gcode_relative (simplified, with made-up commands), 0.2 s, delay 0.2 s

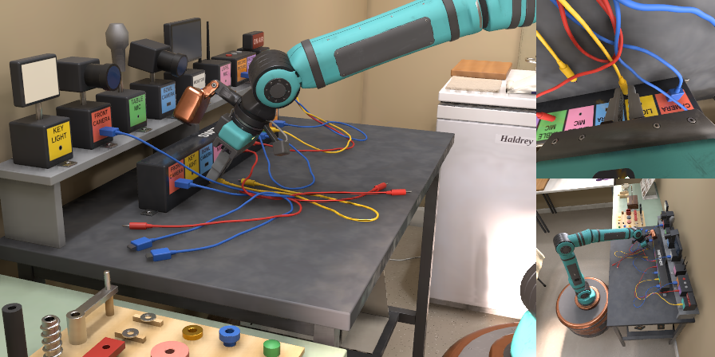R 723 217 43, 52 0 -85, 0 100 0, 10. Camera 211 1381 463, 31 -89 -32, -94 -33 1

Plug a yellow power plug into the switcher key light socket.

G91 G1 X-0.5 Y-0.5 Z-3.2 A0.0 B0.0 C0.0 S22.5
